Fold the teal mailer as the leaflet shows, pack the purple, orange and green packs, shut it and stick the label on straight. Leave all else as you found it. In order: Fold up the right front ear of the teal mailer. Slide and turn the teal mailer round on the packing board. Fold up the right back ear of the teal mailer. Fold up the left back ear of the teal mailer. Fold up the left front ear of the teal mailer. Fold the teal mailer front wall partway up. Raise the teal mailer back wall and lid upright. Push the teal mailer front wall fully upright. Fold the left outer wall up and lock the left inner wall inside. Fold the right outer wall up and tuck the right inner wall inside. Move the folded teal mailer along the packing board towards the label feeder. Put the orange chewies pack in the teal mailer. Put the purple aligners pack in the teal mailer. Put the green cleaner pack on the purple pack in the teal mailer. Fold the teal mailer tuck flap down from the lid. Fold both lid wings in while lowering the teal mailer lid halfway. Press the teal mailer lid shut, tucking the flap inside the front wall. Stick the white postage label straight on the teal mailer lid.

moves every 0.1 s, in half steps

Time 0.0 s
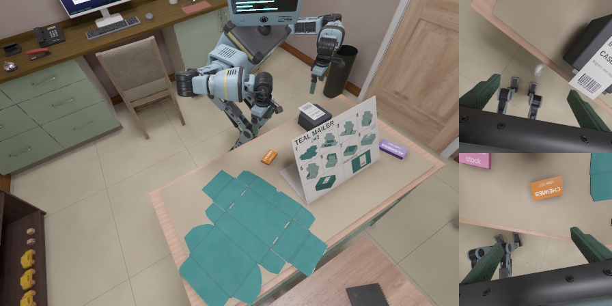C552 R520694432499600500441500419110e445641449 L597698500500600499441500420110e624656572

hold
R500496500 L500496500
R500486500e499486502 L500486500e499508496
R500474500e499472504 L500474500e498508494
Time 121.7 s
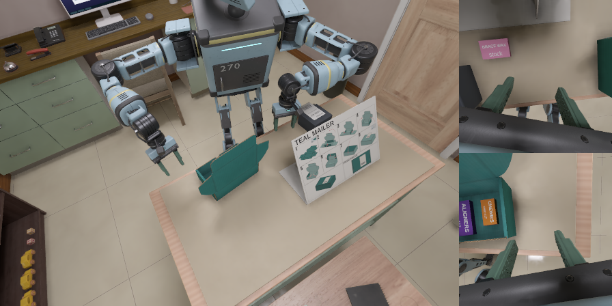C552 R428694379526593473427500432061e366627452 L547698431497599489401496483069e619638462

L595504546511520503500e577490589
L593506548511518503500e570490595
L593506548511518503500e561488598
L593508548513518503500e550490597
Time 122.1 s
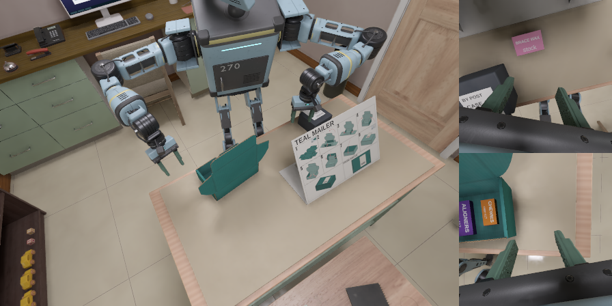C552 R428694379526593473427500432061e366627452 L568699441493600497400493497069e634636483

L595506548514518505500e543488600
L595508548514520505500e533486597
L595508548513520503500
L595508546513518503500
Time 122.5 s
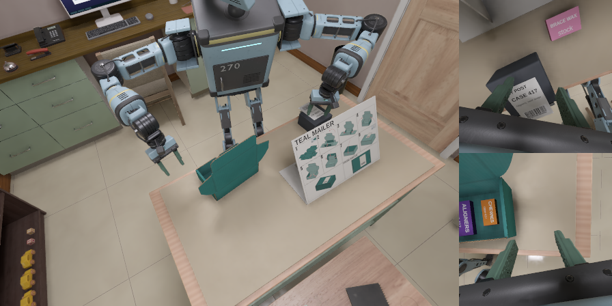C552 R428694379526593473427500432061e366627452 L586701451490599506401490509069e642633505

L593508548513518503500
L594508544511520503500
L597508539509522504503
L600510528504524501500
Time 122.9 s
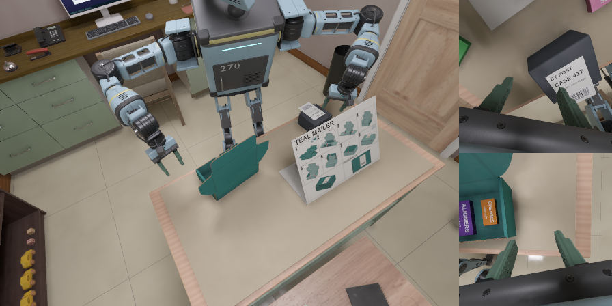C552 R428694379526593473427500432061e366627452 L610703461489598516404485525072e643631521

L601514515500526500500
L603516498495528497500
L601520484491530496504
L598520470486532495500
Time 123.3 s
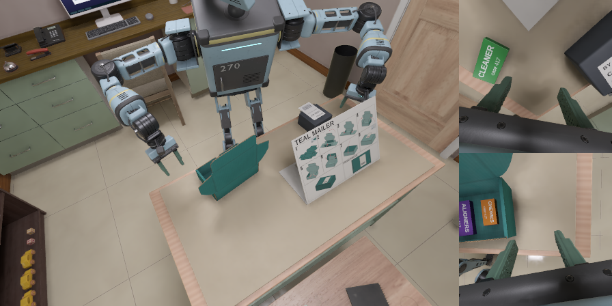C552 R428694379526593473427500432061e366627452 L632707460494599513412488545076e643630527

L594520463482532494503
L591520462481532492500
L584520464481530492500
L552512476489518497500
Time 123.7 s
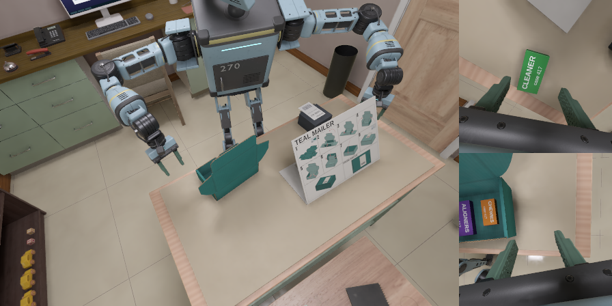C552 R428694379526593473427500432061e366627452 L651711452500600501423499564079e643631525

L516504490496506499500
hold
hold
hold
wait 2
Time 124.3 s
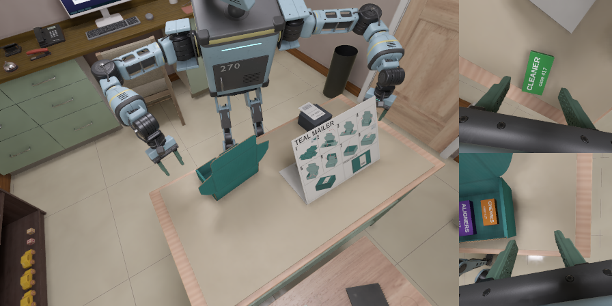C552 R428694379526593473427500432061e366627452 L652711452500600500424500565079e643631525

L498500501
hold
hold
hold
L498528501500502500503
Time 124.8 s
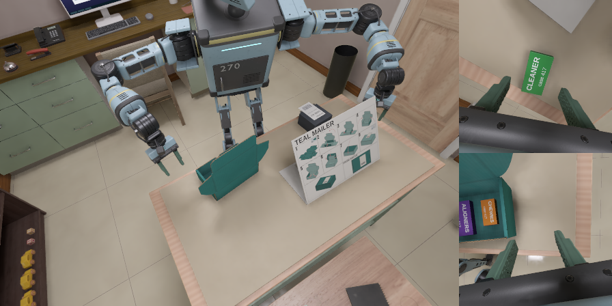C552 R428694379526593473427500432061e366627452 L652712452500600500424500565079e643631525

L496554501500504500500
L494562502500504500500
L496556501500504500500
L499550502
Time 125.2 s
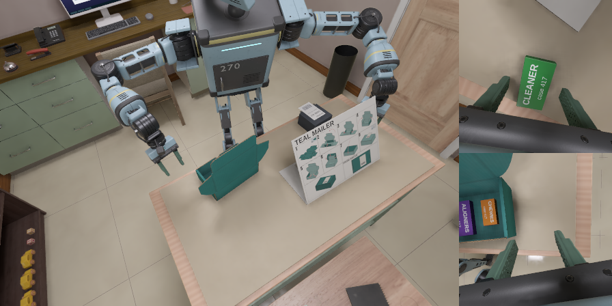C552 R428694379526593473427500432061e366627452 L651723452500600500426500567082e643634521

L498540501e500504484
L500522500
L501506498
hold
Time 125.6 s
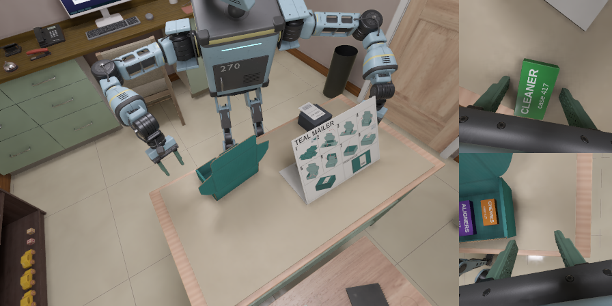C552 R428694379526593473427500432061e366627452 L651729452500600500426500567082e643635518

L500500500500500500497
hold
L500500500500500500497
hold
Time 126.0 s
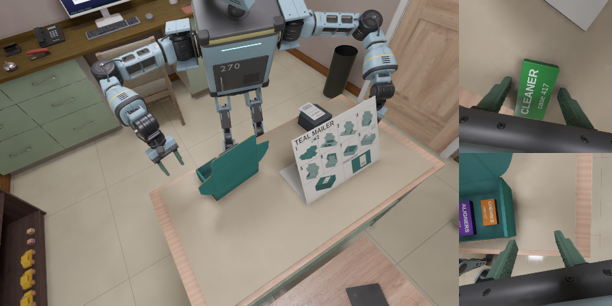C552 R428694379526593473427500432061e366627452 L651729452500600500426500567076e643635518

L500500500500500500497
hold
L500500500500500500497
hold
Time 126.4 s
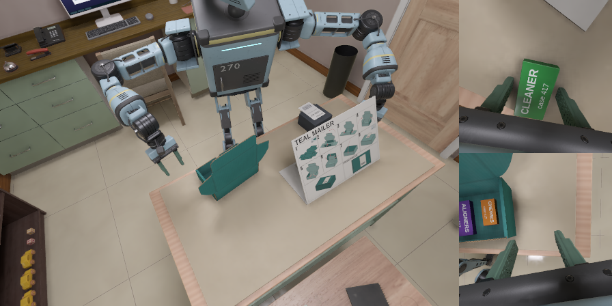C552 R428694379526593473427500432061e366627452 L651729452500600500426500567070e643635518

L500500500500500500497
hold
L500500500500500500497
hold
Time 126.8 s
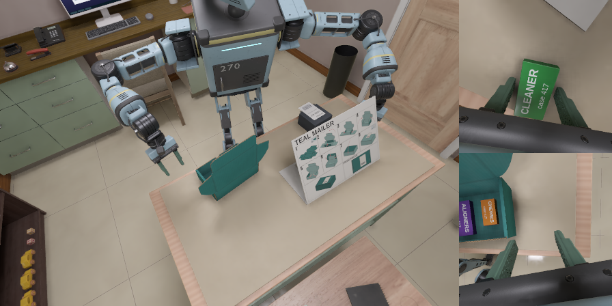C552 R428694379526593473427500432061e366627452 L651729452500600500426500567064e643635518

L500500500500500500497
hold
L500500500500500500497
hold
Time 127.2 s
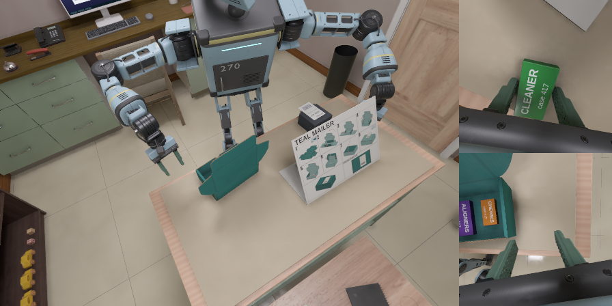C552 R428694379526593473427500432061e366627452 L651729452500600500426500567058e643635518

L500500500500500500497
hold
L500500500500500500497
hold
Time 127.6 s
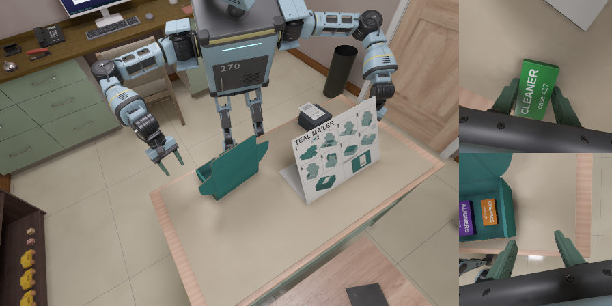C552 R428694379526593473427500432061e366627452 L651729452500600500426500567052e643635518

L500500500500500500497
hold
L500500500500500500497
hold
L500500500500500500497
hold
L500500500500500500497
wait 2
R514482507498486499500 L500466500500498500500
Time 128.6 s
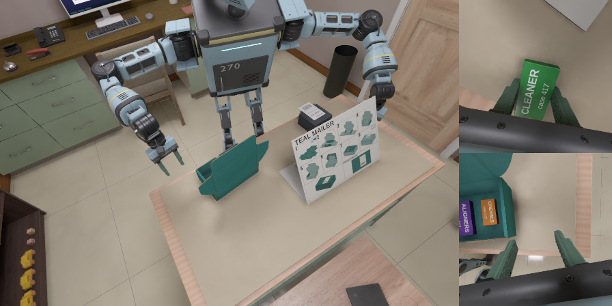C552 R428694379526593473427500432061e366627452 L651729452500600500426500567049e643635518

R528466513498472499500e500486500 L497430503500496500500
R533458516499466498500 L484416508502490499500
R536460518499466496500 L465420517506486498500
R535460516499466496500 L439432528512480499500
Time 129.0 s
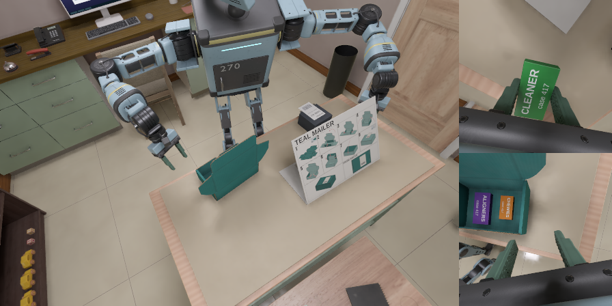C552 R434685382533592479445501417061e366624452 L647713454501600502422499562049e643631526

R533462516499466498500 L419444540516474500500
R533460514499466496500 L409452540516472500500
R533460516499466496500 L403456533515472500500
R533460516499468496500 L399462518513472501500
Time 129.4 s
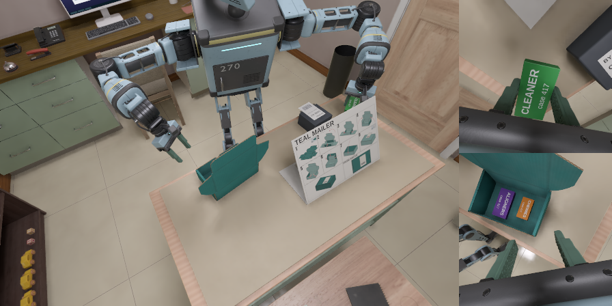C552 R442677386540591487468501405061e368623450 L628701462499599513411493545049e643629529

R533460516499468496500 L395470501508474500500
R531460517499466498500e516482481 L393482478504478499500
R531460517499466498500 L399490460498480501500e498508422
R533460516499466496500 L401498447496482499500e495506410
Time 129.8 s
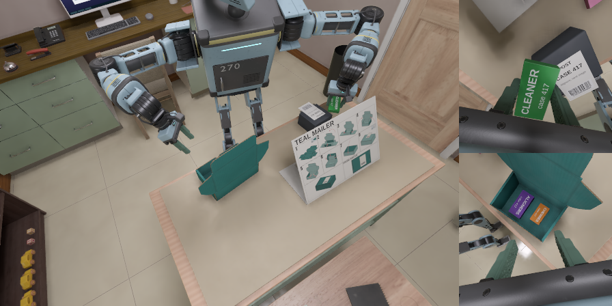C552 R449668390544590498493501400061e371619446 L605697458497599516404493529049e643631517

R529464515499470496500 L404500442493484498500e486510400
R517480510499482498500 L406502440493484498500e480514398
L405500438492484500500e474510401
L407500437492484500500e466510401
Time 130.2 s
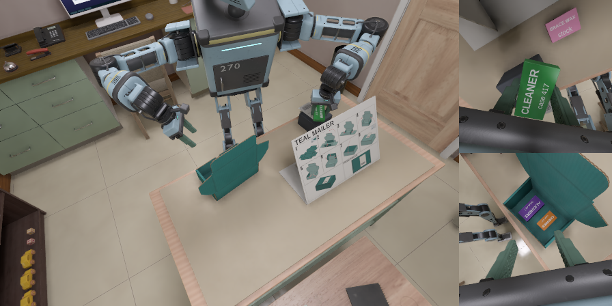C552 R453663392545589503508500400061e373618444 L587697447498599512402496518049e639633495

R500500500500500500500 L408502439493484498500e457510400
L406502440493484498500
L406500440493486498500
L408500439491486498500
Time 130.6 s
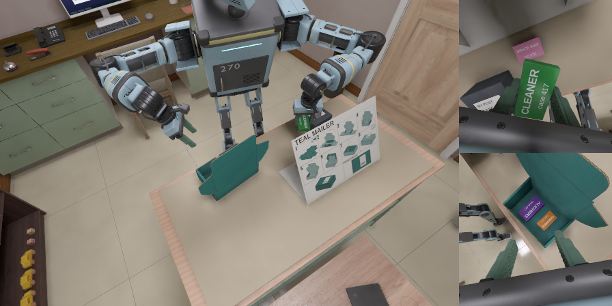C552 R453663392545589504508500400061e373618444 L563697432499600506400498505049e628636472

L408500441491484498500
L408500441493484498500e424502423
L413500444493486498500e425498433
L446500467496492499500
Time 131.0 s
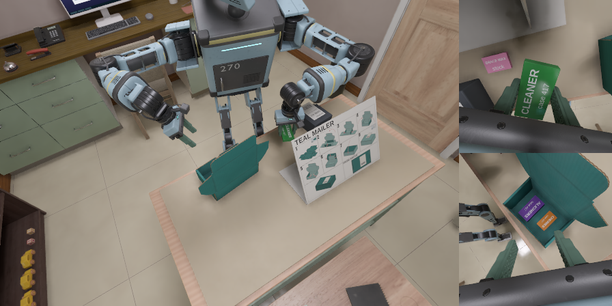C552 R453663392545589503508500400061e373618444 L544697419501600501400501494049e611637455

hold
hold
L504500501
hold
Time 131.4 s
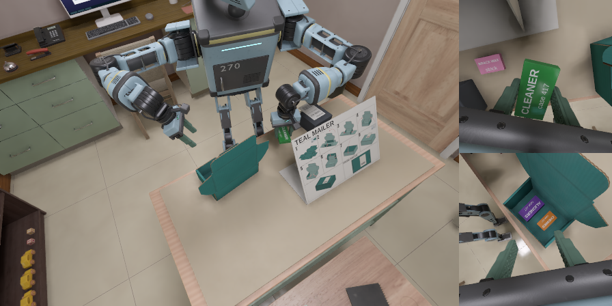C552 R453663392545589503508500400061e373618444 L542697418500600500400500493049e610637454

R498500499
R498500499
R499500498
R499500498 L500500500
hold
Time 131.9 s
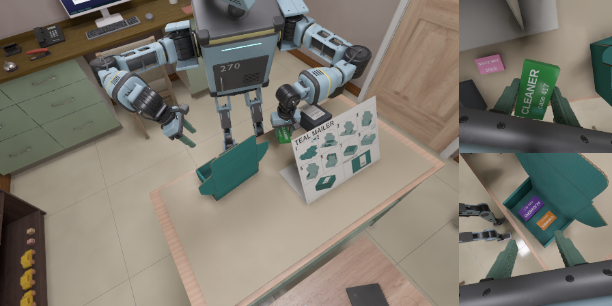C552 R452663391545589503508500400061e373618444 L542697418500600500400500493049e610637454

hold
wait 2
B500497502
B499493505
B498490508
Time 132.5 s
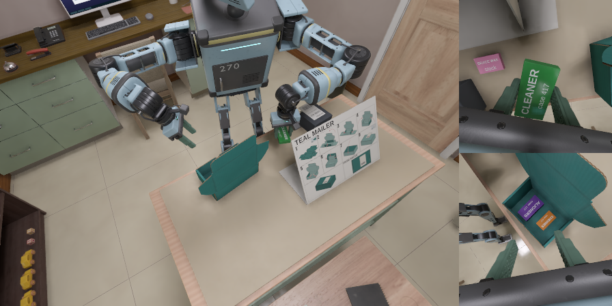C552 R452663391545589504509500400061e373618443 L541697418500600500400500492049e609637455

B498487510
B498484512
B497482515
B497479517
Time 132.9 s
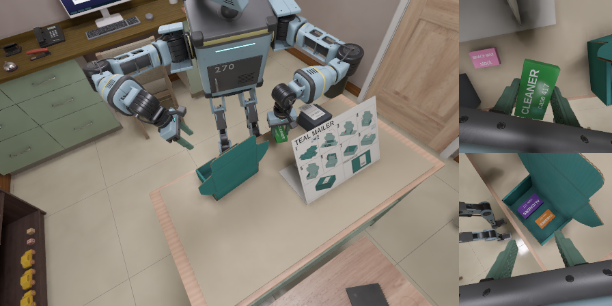C552 R450663389545589506513500401061e369618438 L538697420500600500401500488049e605637459

B496476519
B496473521
B496471523
B496469525
